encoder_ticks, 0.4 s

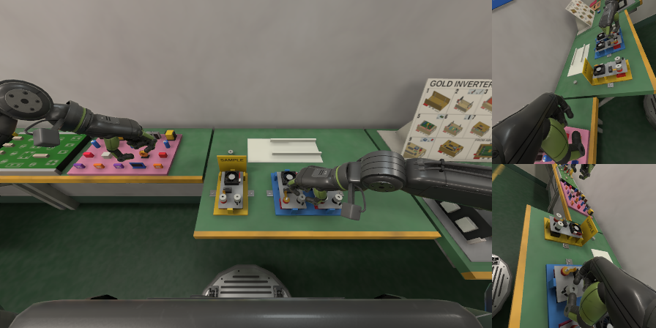R joints 100 72 -113 138 72 -44 18, 340 -170 49, 0 -1 -100, 60 80 -1, 9, tips 18 30 107, 18 62 108, 6 45 63, -10 42 56, -22 42 51. L joints 81 79 -69 110 108 -68 -26, 420 303 149, 0 0 -100, -57 82 0, 15, tips 17 -26 106, 17 -68 108, 6 -44 74, -10 -40 66, -21 -39 60. Torso joints 335. Base. Head 0 50. Camera 98 1 495, 64 0 -77, 0 -100 0
3190,2871,767,3619,2863,1552,2251,9,18,30,107,18,62,108,6,45,63,-10,42,56,-22,42,51,2971,2951,1259,3304,3279,1274,1757,15,17,-26,106,17,-68,108,6,-44,74,-10,-40,66,-21,-39,60,335,0,0,2048,2047,2617

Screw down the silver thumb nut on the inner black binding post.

3123,2819,850,3470,3278,1490,1585,13,18,27,107,17,66,108,6,45,69,-10,41,60,-22,41,54,2968,2952,1257,3305,3277,1278,1755,15,17,-26,106,17,-68,108,6,-44,74,-10,-40,66,-21,-39,59,338,0,0,2048,2047,2617
